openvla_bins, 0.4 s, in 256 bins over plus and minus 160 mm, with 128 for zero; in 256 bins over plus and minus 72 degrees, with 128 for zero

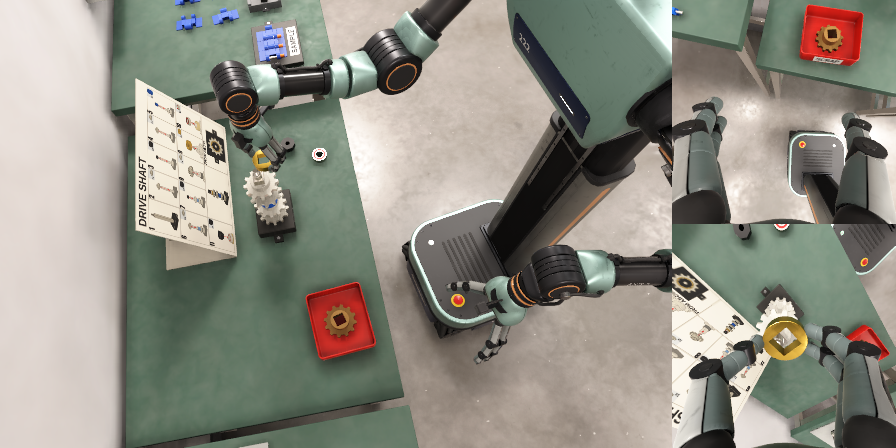R -163 -148 1030, 7 39 92, 87 42 -25, 42, tips 0 -30 145, 12 30 146, -12 30 147. L 265 196 933, -41 50 76, -32 -86 39, 126, tips 0 75 145, 12 -74 147, -12 -74 147. Base. Camera 1155, -7 -39 -92

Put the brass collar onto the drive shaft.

113 138 125 128 128 128 55 128 128 128 128 128 128 128 128 128 128 128 128 128 128 128 255 128 128 128 128 128 128 128 128 128 128 128 128
